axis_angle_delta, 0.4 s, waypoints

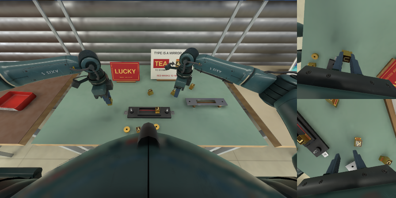R 496 -164 73, 0 1 -100, 93 -37 0, 40. L 425 204 95, 0 0 -100, 99 14 0, 21. Base. Head 0 51. Camera 106 0 487, 63 0 -77, 0 -100 0

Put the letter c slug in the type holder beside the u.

right position: 10.0 -12.3 -0.8; rotation: -0.02 0.00 -1.00 23.2
left position: -1.6 -16.2 0.0; rotation: -0.04 0.01 -1.00 6.2; gripper: 0.0
base: 0.0 0.0 0.0
